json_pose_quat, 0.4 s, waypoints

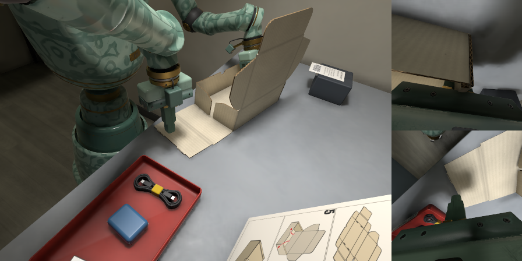R 365 -208 871, 17 -9 -98, 57 82 2, 0. L 535 147 842, 42 -20 -88, 44 90 0, 9. Base. Camera 531 -589 1263, -18 70 -69, 93 35 10
{"right": {"position": [0.365, -0.208, 0.871], "rotation": [0.093, 0.298, 0.950, -0.017], "gripper": 0.000}, "left": {"position": [0.535, 0.147, 0.842], "rotation": [0.236, 0.218, 0.946, -0.053], "gripper": 0.009}, "base": [0.000, 0.000, 0.000]}

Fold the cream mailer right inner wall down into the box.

{"right": {"position": [0.364, -0.221, 0.834], "rotation": [0.100, 0.225, 0.969, -0.026]}, "left": {"position": [0.538, 0.148, 0.830], "rotation": [0.250, 0.220, 0.941, -0.056], "gripper": 0.000}}
